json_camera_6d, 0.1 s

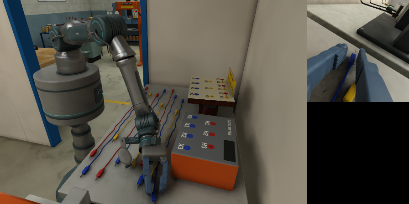R -7 267 581, 7 75 -66, -100 1 -9, 23. Base. Camera 532, -2 -89 -46
{"arm": {"position": [-0.007, 0.267, 0.581], "rotation": [0.063, -0.664, -0.745, -0.995, 0.011, -0.095], "gripper": 0.023}, "base": [0.000, 0.000, 0.000]}

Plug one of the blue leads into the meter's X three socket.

{"arm": {"position": [-0.006, 0.277, 0.586], "rotation": [0.063, -0.665, -0.744, -0.995, 0.012, -0.095], "gripper": 0.023}, "base": [0.000, 0.000, 0.000]}
